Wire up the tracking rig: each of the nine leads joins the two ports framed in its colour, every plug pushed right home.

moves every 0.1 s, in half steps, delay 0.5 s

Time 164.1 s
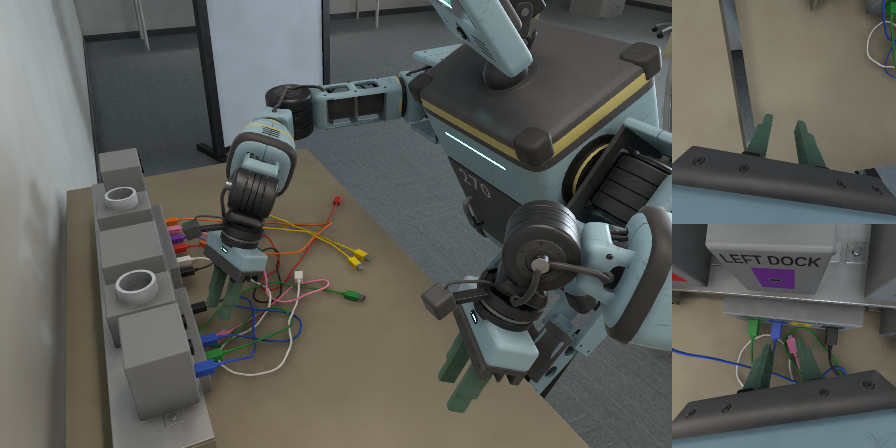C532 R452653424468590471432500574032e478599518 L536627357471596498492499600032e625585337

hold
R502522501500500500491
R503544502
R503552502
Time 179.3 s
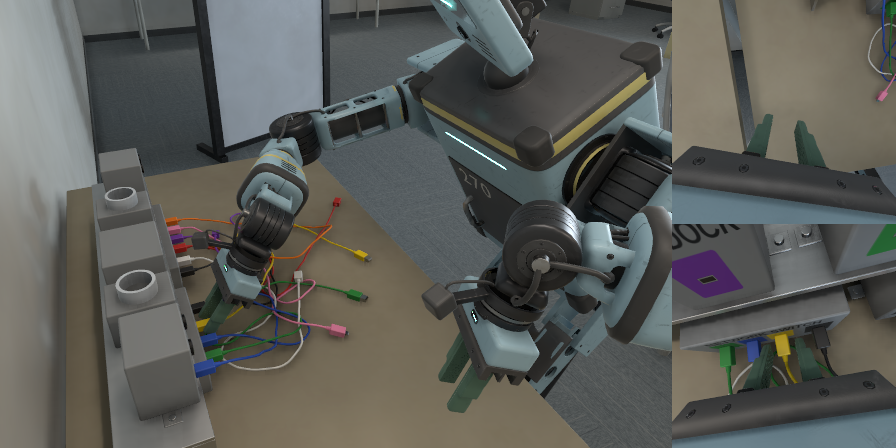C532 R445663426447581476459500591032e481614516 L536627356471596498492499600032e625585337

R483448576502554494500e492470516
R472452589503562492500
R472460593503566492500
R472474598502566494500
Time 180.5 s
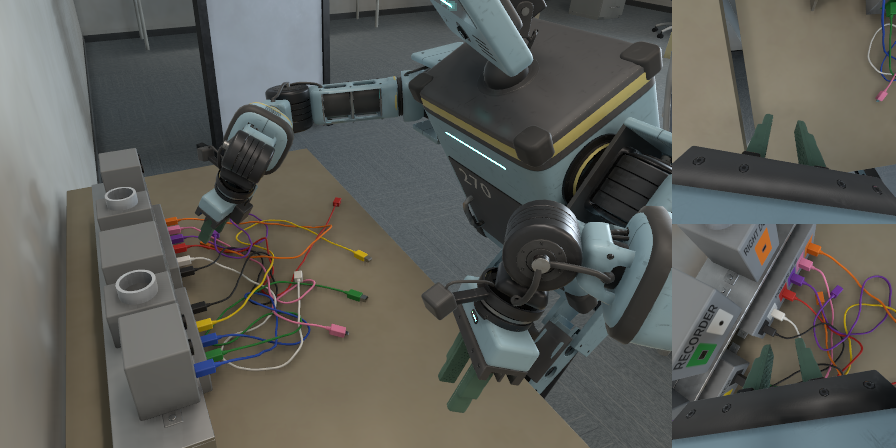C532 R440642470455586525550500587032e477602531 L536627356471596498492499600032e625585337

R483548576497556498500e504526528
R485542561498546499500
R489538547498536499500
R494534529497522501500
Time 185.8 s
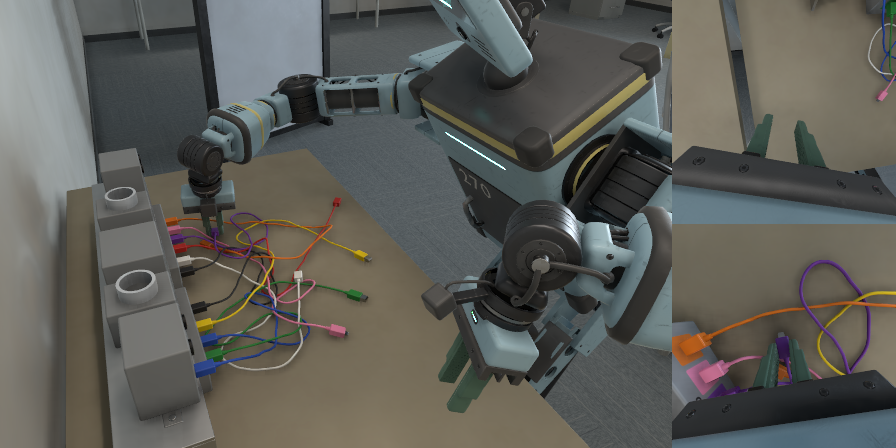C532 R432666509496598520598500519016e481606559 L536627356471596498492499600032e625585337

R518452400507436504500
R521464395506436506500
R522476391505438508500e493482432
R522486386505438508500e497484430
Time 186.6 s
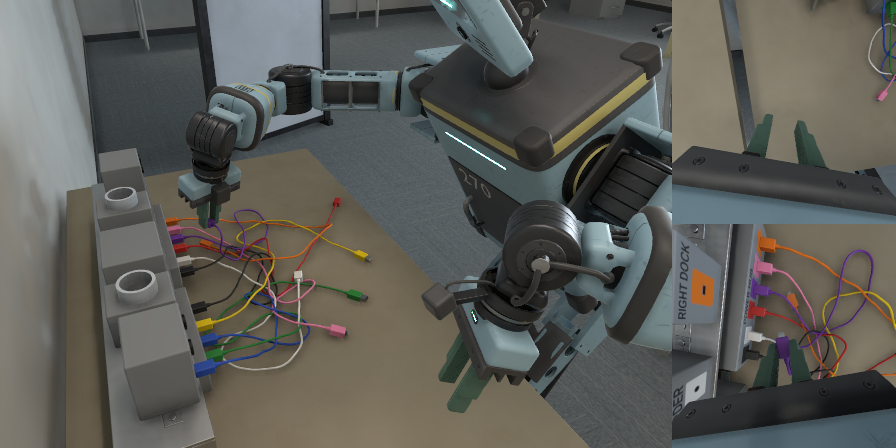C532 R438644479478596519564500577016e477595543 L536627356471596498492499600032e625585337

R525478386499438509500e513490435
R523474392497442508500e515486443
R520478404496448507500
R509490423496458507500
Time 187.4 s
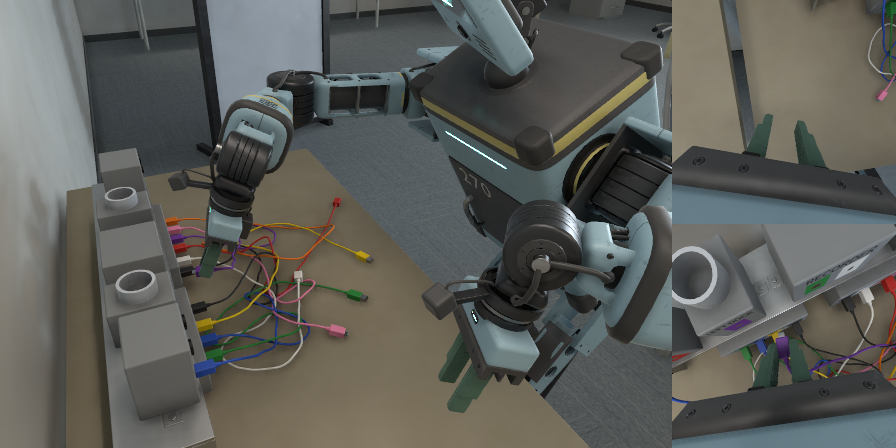C532 R447637432460592493482500598016e479590512 L536627356471596498492499600032e625585337

R489504495
hold
hold
hold
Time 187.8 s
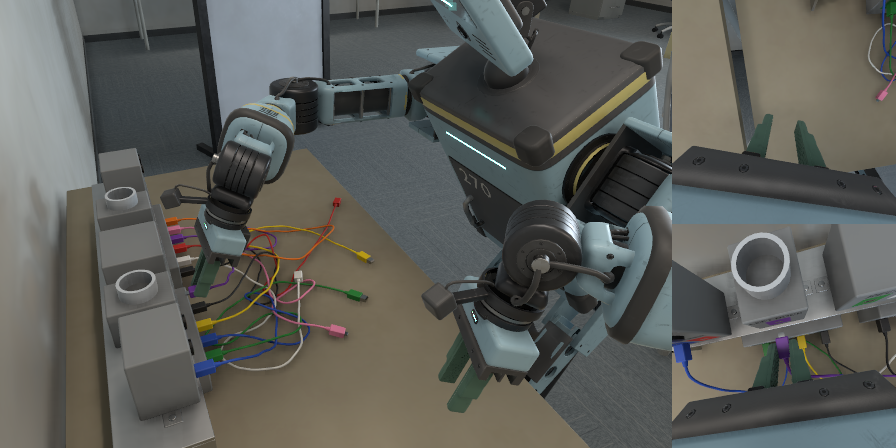C532 R447638419460590482460500591016e482591505 L536627356471596498492499600032e625585337

R491502499
R484504495502500501500
R484502492
R484500492
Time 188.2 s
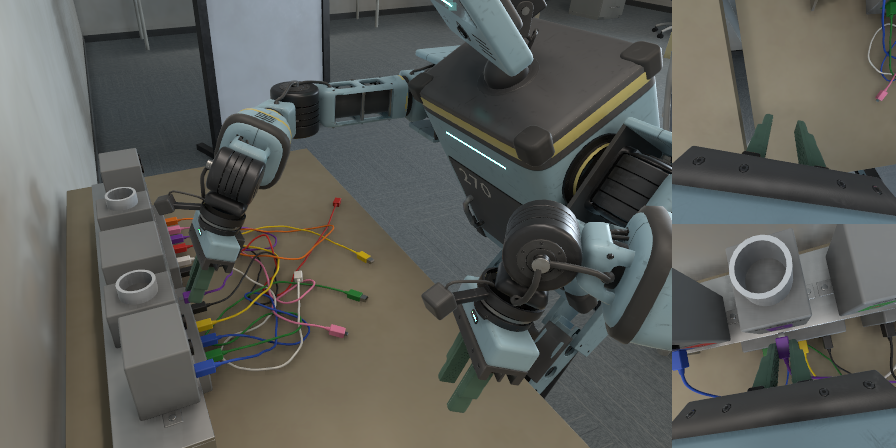C532 R445639418461590482459500591016e482593503 L536627356471596498492499600032e625585337

R481500493
R476500492499502502500
R475500491
R471502489
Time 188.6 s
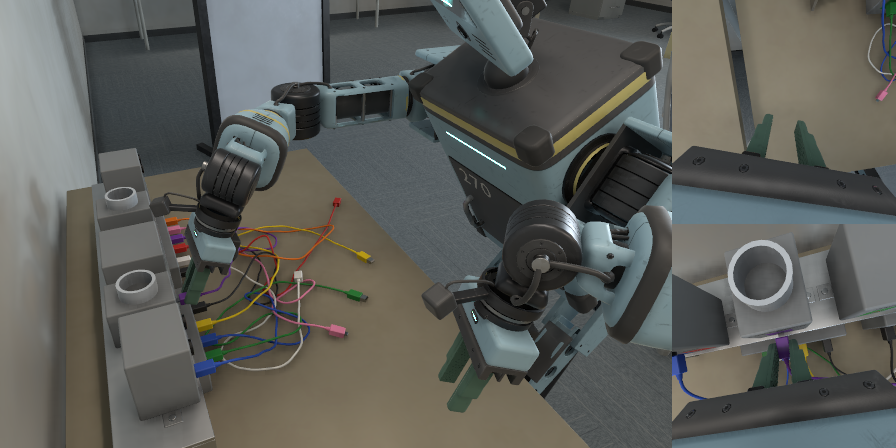C532 R443640417460590483459500591016e483593502 L536627356471596498492499600032e625585337

R469502490
R471502489
R482502495
R493502500
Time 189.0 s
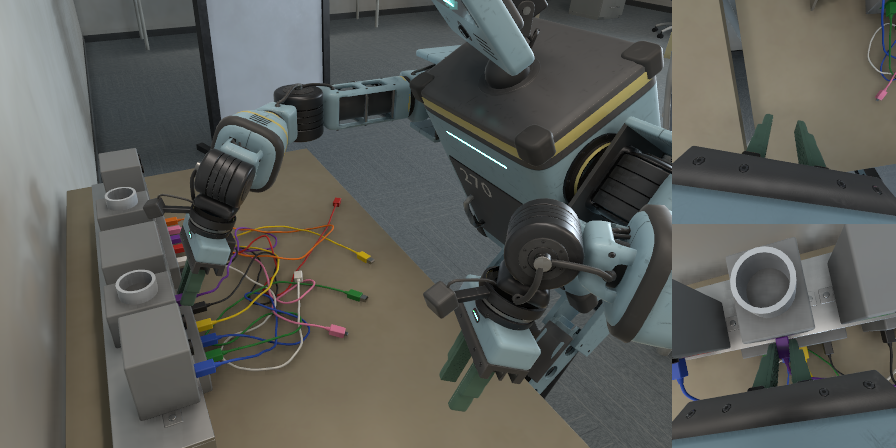C532 R442640416462591484459499591016e484593499 L537626357471596498492499600032e625585337

R496502500
hold
hold
R494500498
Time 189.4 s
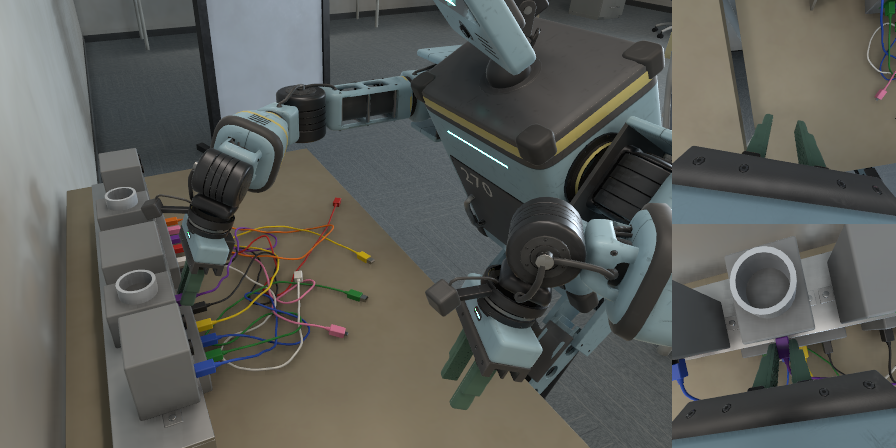C532 R442640416463591485460499591016e485593498 L537626357470596498492500600032e625585337

R494500498499500502516
hold
hold
hold
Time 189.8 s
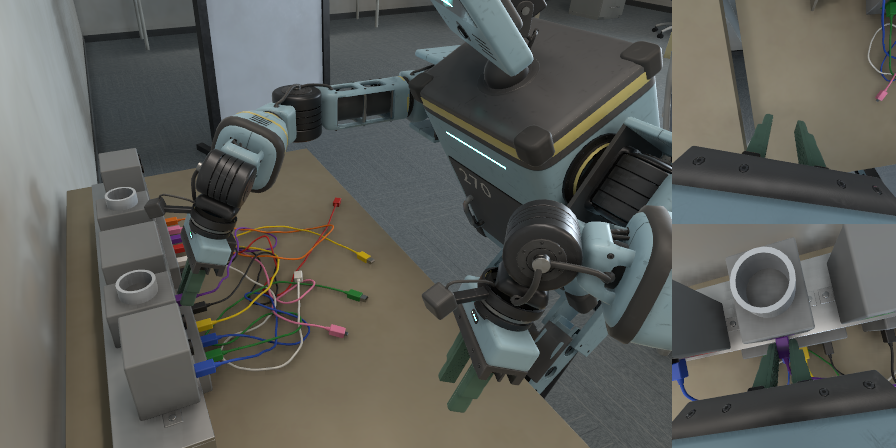C532 R442640416461590483460499592016e483593500 L536627356471596498492499600032e625585337

R503498502
R515486507
R525472516500502500500e491478525
R524470537500508500500e485474538
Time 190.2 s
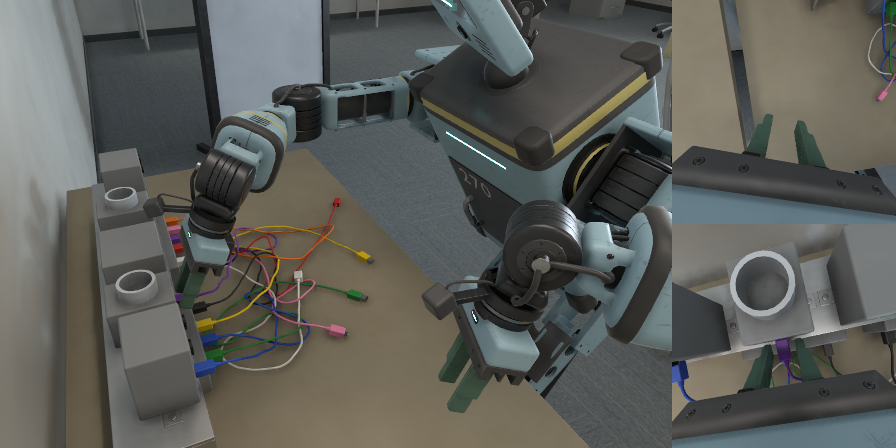C532 R441640416460590483460500592031e483593500 L536627356471596498492499600032e625585337

R517478560500518500500
R496500592501530498500
R478520614501540498500
R468532626500546500500e482514585
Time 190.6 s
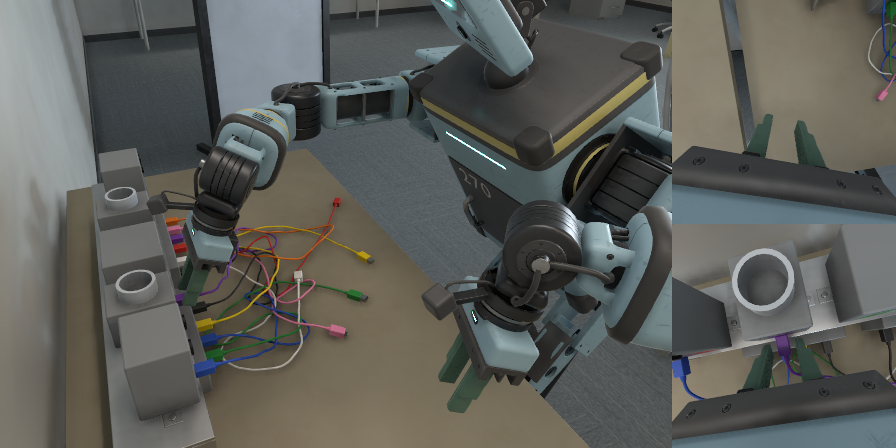C532 R443638417460590483460500592032e483593501 L536627356471596498492499600032e625585337

R467532628500548500500e488508587
R467532631500548500500e493510583
R470532630500548500500e497516583
R471532628501548498500e502514579
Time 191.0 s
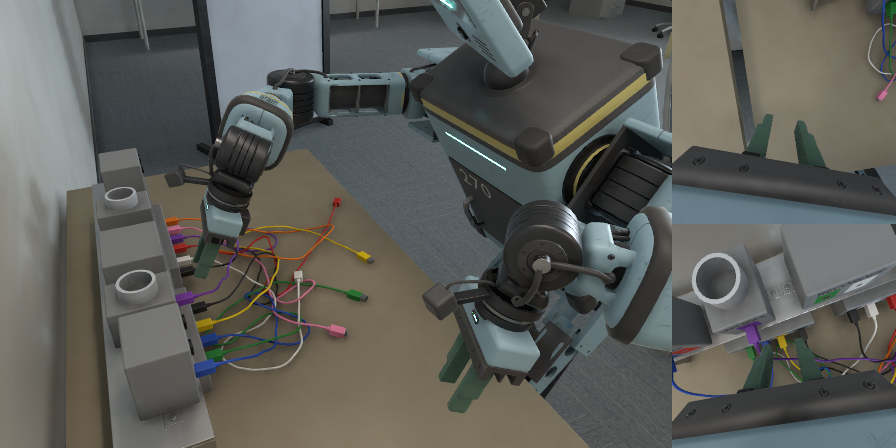C532 R445635433458590490476500597032e479589513 L536627356471596498492499600032e625585337

R471532628503548499500e507514575
R471526621502544501500e511510573
R476530610500540500500e512512564
R480526592500534500500
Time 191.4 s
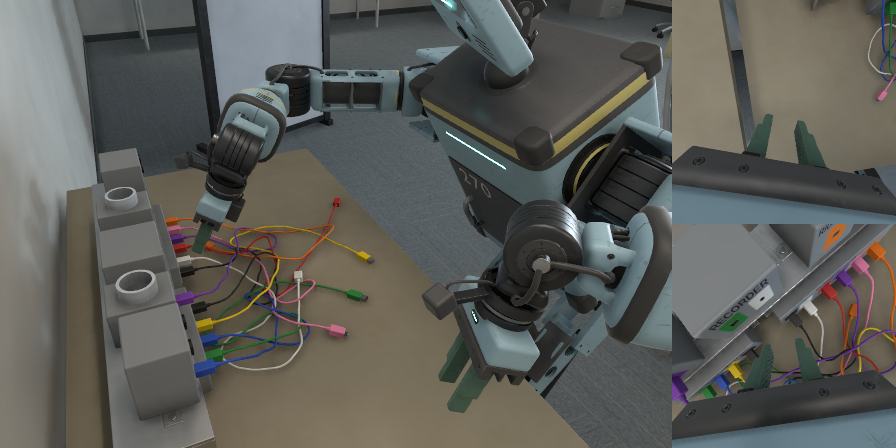C532 R438642461456590505512501599032e476592532 L536626356471596498492499600032e625585337

R485524569502526501500
R491526541502516501500
R495526518
R498514506501502498500
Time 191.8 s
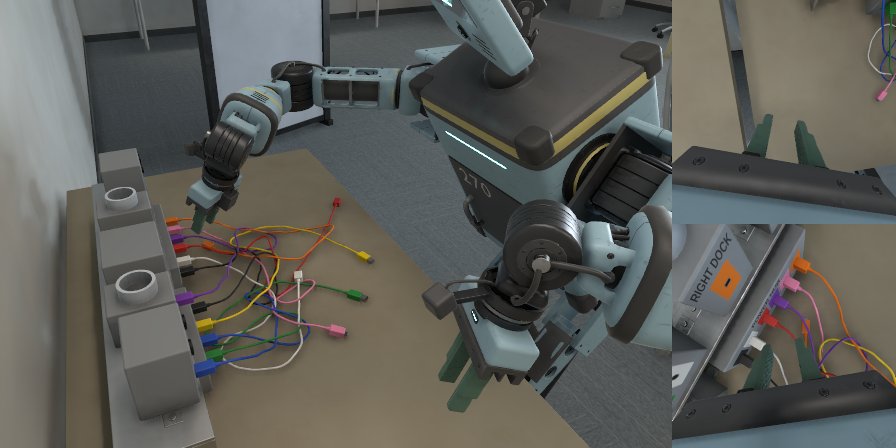C532 R432649488461590519544500590032e478595549 L536627356471596498492499600032e625585337

hold
R501500498500500500500
hold
hold
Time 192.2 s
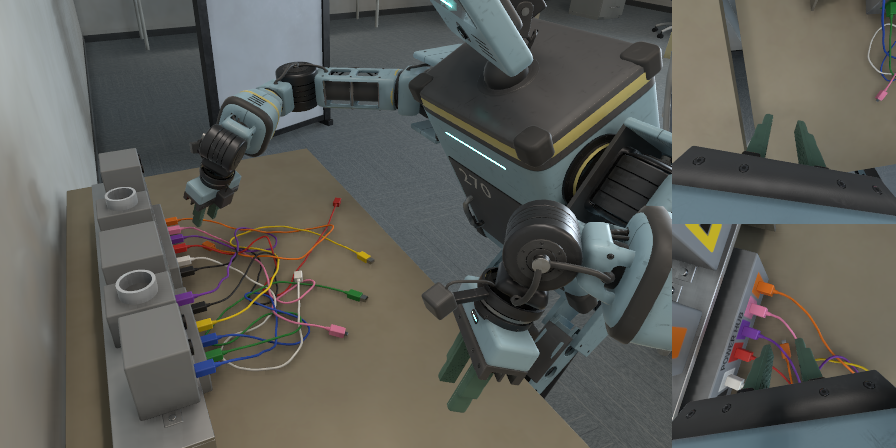C532 R429654500464590525558501581032e480598557 L536627356471596498492499600032e625585337

hold
R499506490496500495468
R497514479492500490500
R495518473491500487500
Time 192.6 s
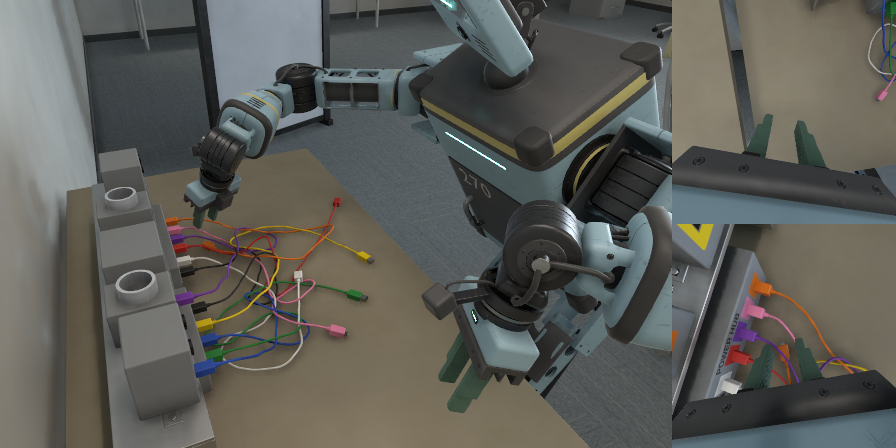C532 R429656501465590526559500581032e480599557 L536627356471596498492499600032e625585337

R496516472491500487500
R496514476490502489500
R497512482494502491500
R498506492496500495500
R500502496
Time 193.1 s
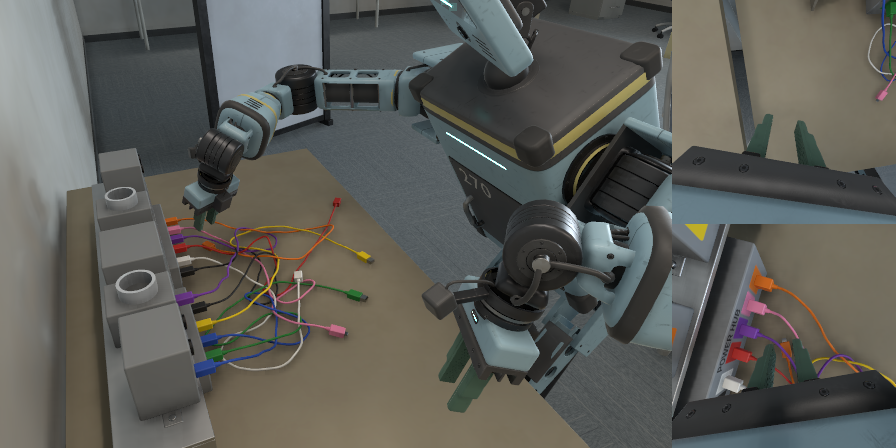C532 R429657499468592523559500581018e479600555 L536627356471596498492499600032e625585337

R500514500
R500528500
R500532500e501510498
R501528503502500501524e502504501
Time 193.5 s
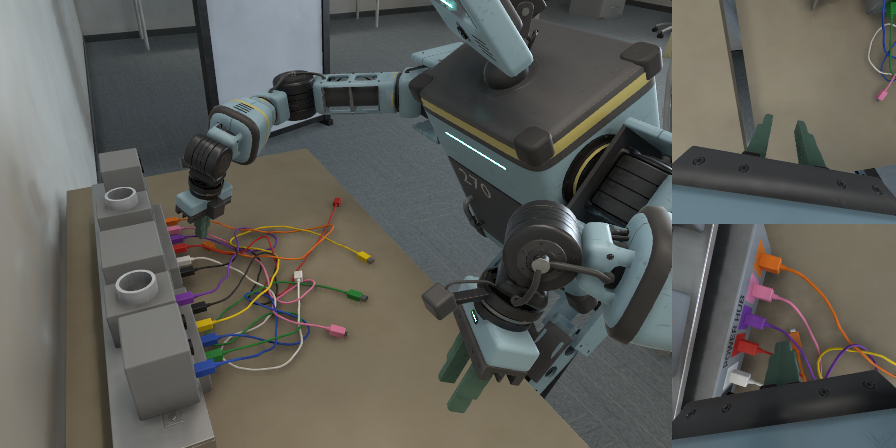C532 R428661494476595518560500580000e479602551 L536627356471596498492499600032e625585337

R506514509
R512504515500500500500
R513500517
R511500516
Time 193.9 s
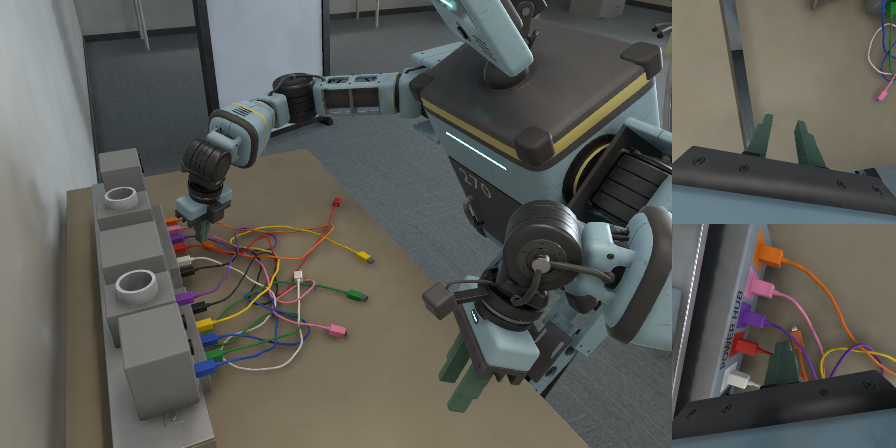C532 R428664493476596517560500580000e479603551 L536627356471596498492499600032e625585337

hold
R502500504
hold
hold
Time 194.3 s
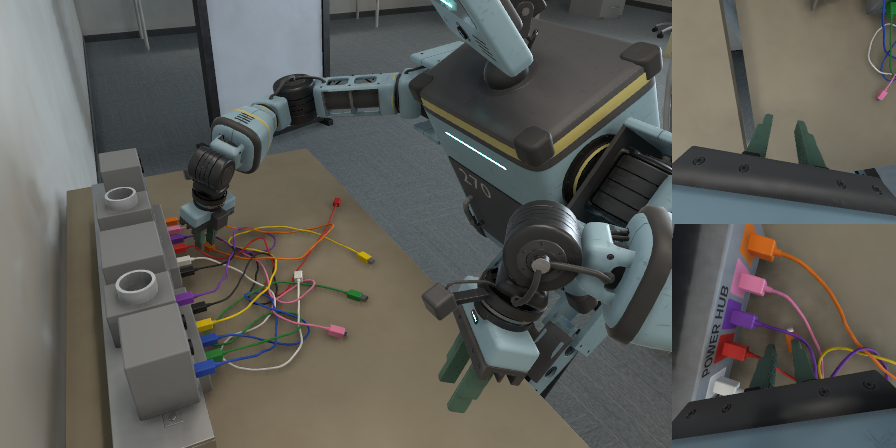C532 R429667494476595518560500580022e479604552 L536627356471596498492499600032e625585337

R502506504
R503514507500498500500
R502516504
R502514501
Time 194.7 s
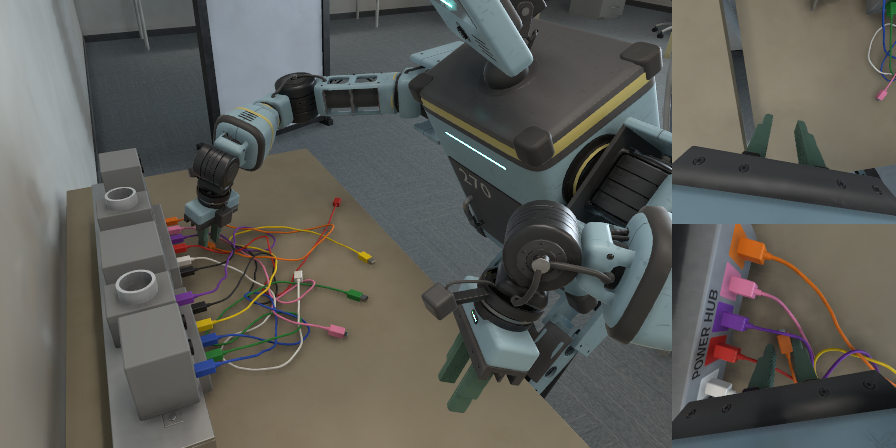C532 R431667497476596517559500580024e480604555 L536627356471596498492499600032e625585337

R500510500
hold
R502500501
R502500501501500498484
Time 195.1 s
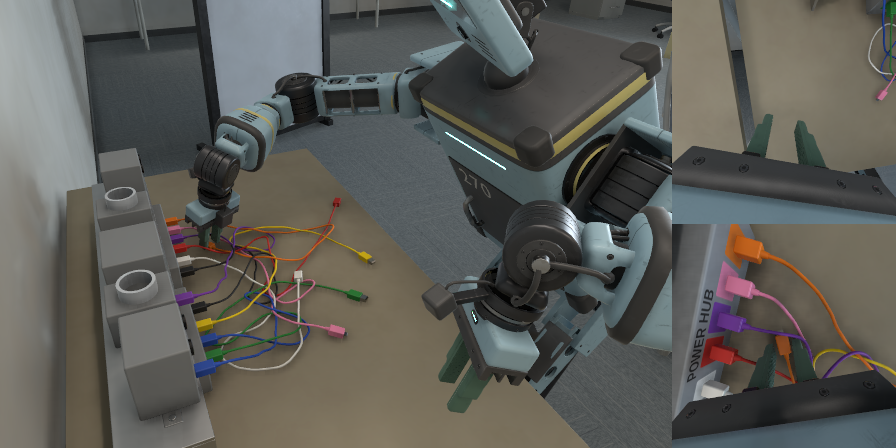C532 R431669498476596517559500581024e480605556 L536627356471596498492499600032e625585337

hold
R500500500500500500500
hold
hold
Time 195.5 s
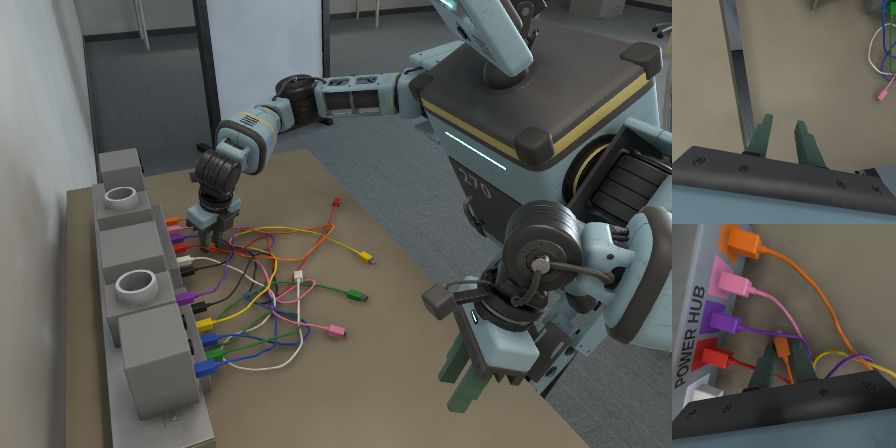C532 R431671498476596517559500581024e480606556 L536627356471596498492499600032e625585337

hold
R511488490
R522472481
R518454483500496500500
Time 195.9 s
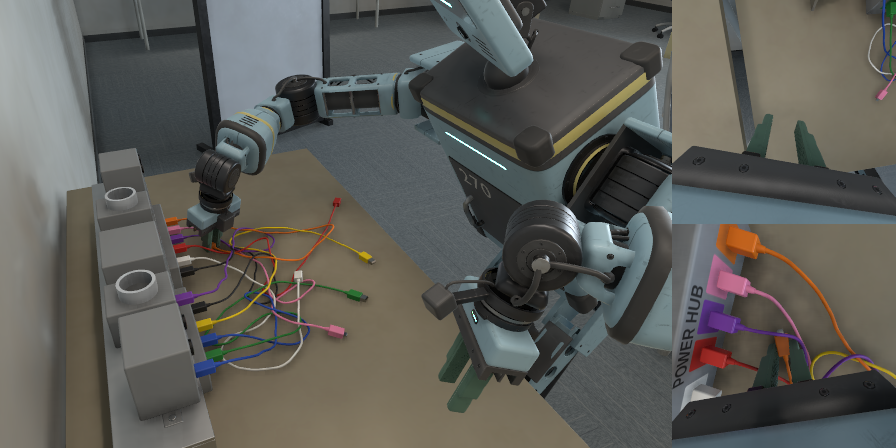C532 R431671498477596518559500581016e480606555 L536627356471596498492499600032e625585337

R505444492500492500500
R489440495500476500500e498466506
R479440492500456500500
R471444489500444500500
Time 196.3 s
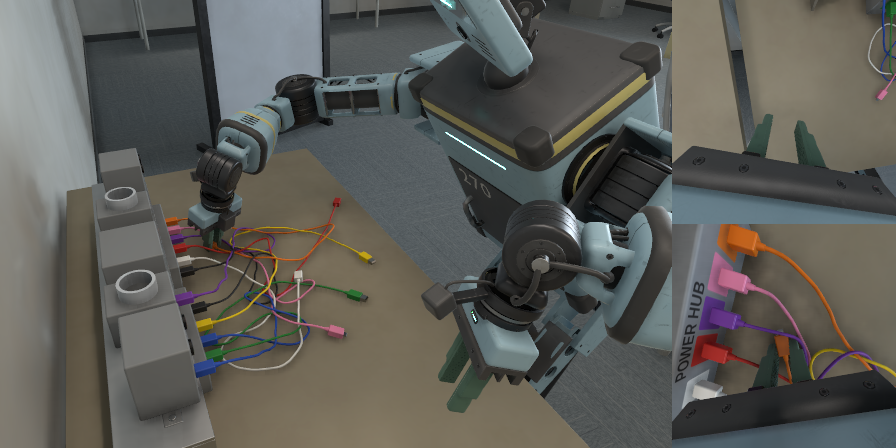C532 R433669497476596517559500581016e480605555 L536627356471596498492499600032e625585337

R470448488499440502500
R468448487499438502500
R470448488499438502500
R470448488501438503500e501478503
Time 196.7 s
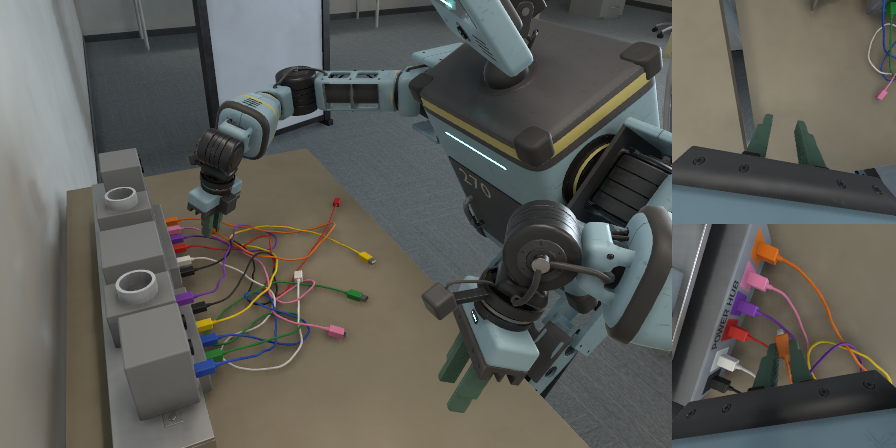C532 R433657494474595514547500588016e480600556 L536627356471596498492499600032e625585337

R470454488501440503500e500478500
R471472486499450502500
R471494486500464500500
R474510488500480500500
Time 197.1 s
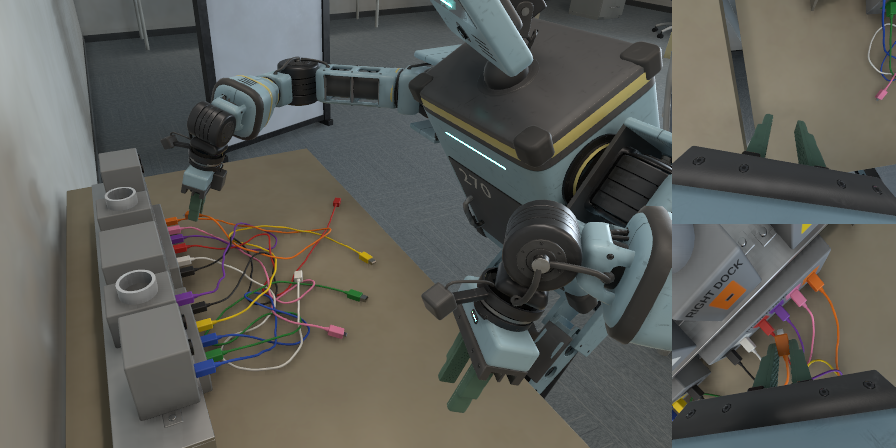C532 R426646492470595501504500600016e480596559 L536627356471596498492499600032e625585337

R480520490
R487514494
R490504496
hold
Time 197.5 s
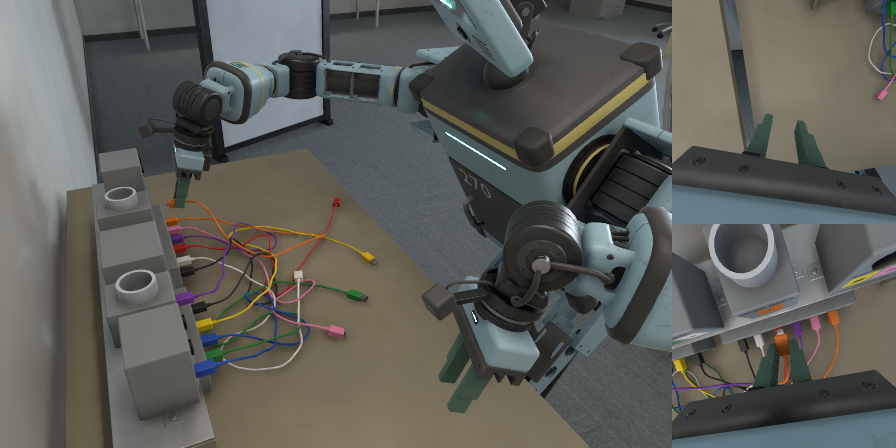C532 R420638489471595489465500594016e480592559 L536627356471596498492499600032e625585337

R498500499
hold
hold
R497500498
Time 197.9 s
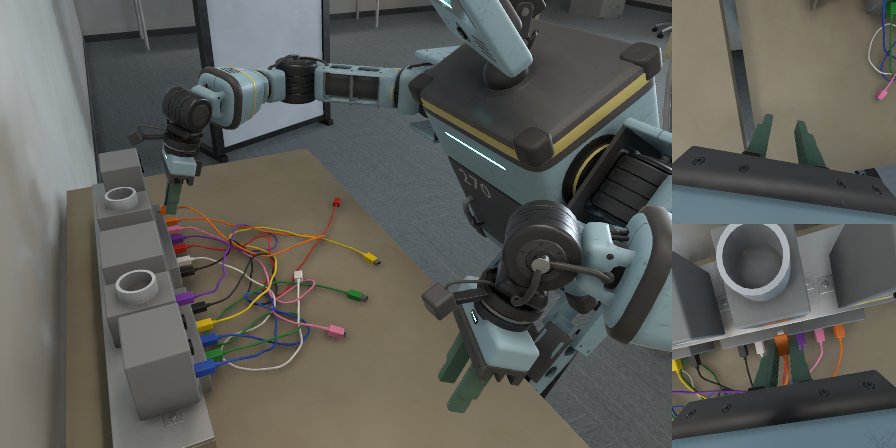C532 R416640487471595487459500591016e479594555 L536627356471596498492499600032e625585337

R492500495502500501500
R488500493
R485500493
R484500492
R479500492
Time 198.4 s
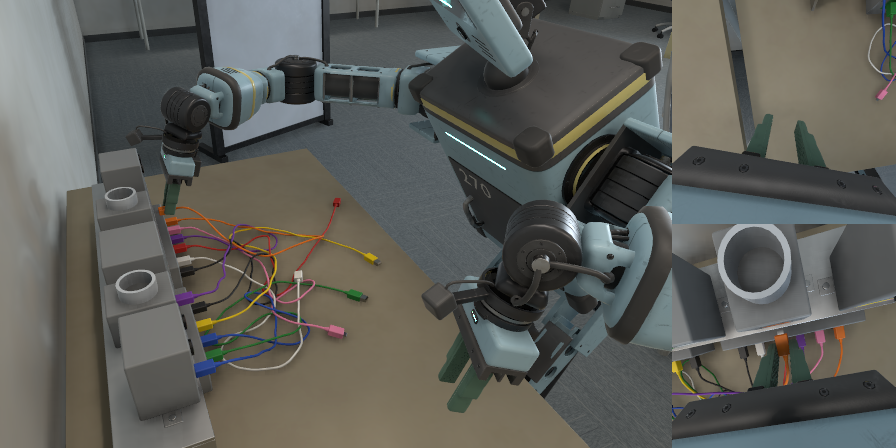C532 R416640487471595487459500591016e479594555 L536627356471596498492499600032e625585337

R473502490
R471502489
hold
hold
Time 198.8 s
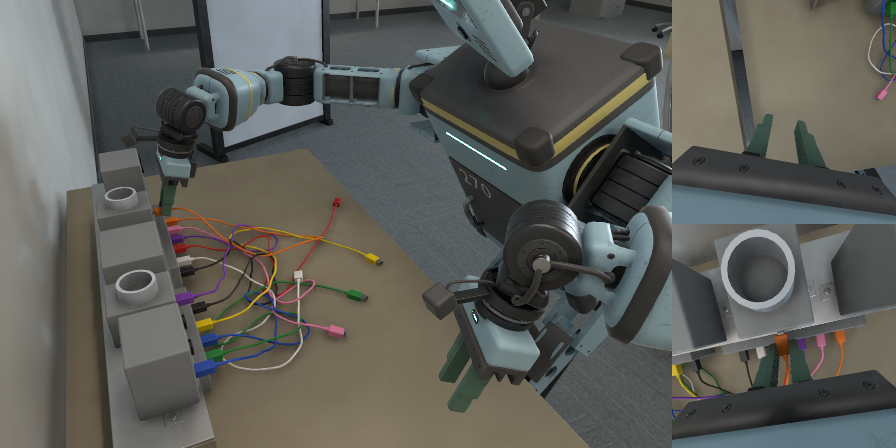C532 R414640486472595488459499591016e478594552 L536627356471596498492499600032e625585337

R488502497
R499500502
R502500501
hold
